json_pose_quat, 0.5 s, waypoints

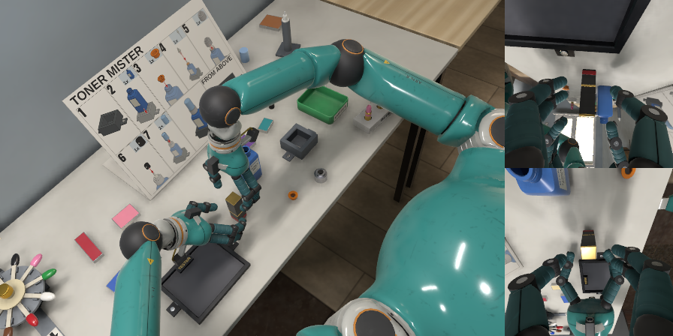R 484 131 903, 0 13 -99, -100 -1 0, 65, tips 0 -42 145, 12 41 146, -12 41 146. L 485 168 849, -1 -73 -68, 100 0 -1, 63, tips 0 40 146, 12 -39 146, -12 -39 146. Base. Camera 53 409 1665, 46 -37 -81, -76 -64 -14
{"right": {"position": [0.484, 0.131, 0.903], "rotation": [0.049, -0.709, 0.702, 0.047], "gripper": 0.065, "thumb": [0.000, -0.042, 0.145], "index": [0.012, 0.041, 0.146], "middle": [-0.012, 0.041, 0.146]}, "left": {"position": [0.485, 0.168, 0.849], "rotation": [0.278, 0.647, 0.650, -0.285], "gripper": 0.063, "thumb": [0.000, 0.040, 0.146], "index": [0.012, -0.039, 0.146], "middle": [-0.012, -0.039, 0.146]}, "base": [0.000, 0.000, 0.000]}

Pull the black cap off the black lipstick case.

{"right": {"position": [0.485, 0.127, 0.879], "rotation": [0.179, -0.681, 0.686, 0.180], "gripper": 0.049, "thumb": [0.000, -0.033, 0.145], "index": [0.012, 0.032, 0.146], "middle": [-0.012, 0.032, 0.146]}, "left": {"position": [0.486, 0.149, 0.830], "rotation": [0.277, 0.651, 0.646, -0.286], "gripper": 0.046, "thumb": [0.000, 0.032, 0.146], "index": [0.012, -0.031, 0.147], "middle": [-0.012, -0.031, 0.147]}}
